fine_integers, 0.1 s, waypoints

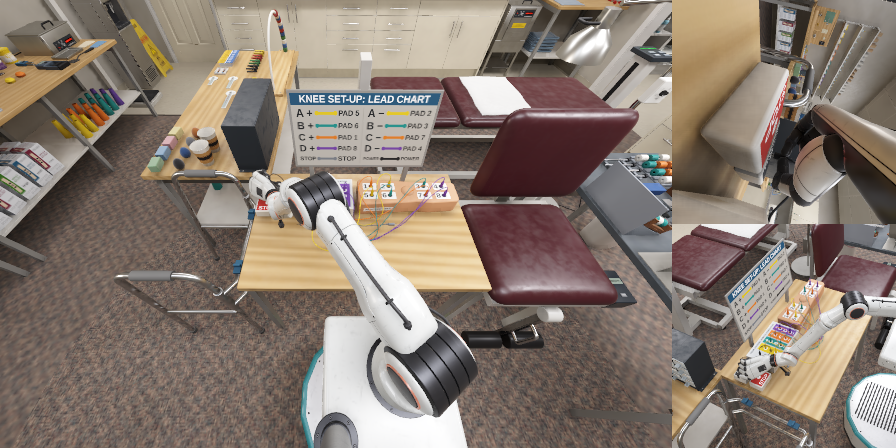R 822 457 64, 91 -14 -40, 18 98 7, 0, tips 25 54 154, 26 79 156, 9 64 88, -15 61 79, -31 59 72. Base. Head 0 54. Camera 14 158 858, 58 0 -81, 0 -100 0
82219,45746,6446,2268,19662,-445,0,2499,5364,15427,2604,7865,15624,922,6435,8842,-1479,6138,7902,-3149,5949,7179,0,0,0,12,9510

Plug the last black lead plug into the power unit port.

82090,45609,5834,2257,19645,-502,0,2477,5084,15439,2597,8105,15654,922,6435,8855,-1511,6158,7870,-3111,5943,7239,7,4,-2,-85,9453
